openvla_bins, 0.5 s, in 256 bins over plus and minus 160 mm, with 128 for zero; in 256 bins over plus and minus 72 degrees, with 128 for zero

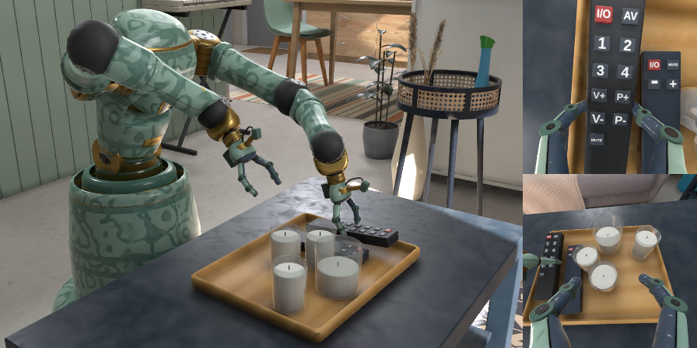R 8 22 1075, 56 81 -17, -62 28 -73, 58, tips 0 -34 96, 0 34 97. L 179 109 1191, 28 95 12, -62 27 -73, 39, tips 0 25 96, 0 -25 96. Camera 1012, -1 -94 -35

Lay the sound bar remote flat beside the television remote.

150 139 158 128 125 128 177 128 128 128 128 128 128 168 90 176 128 111 121 75 128 128 128 128 128 128
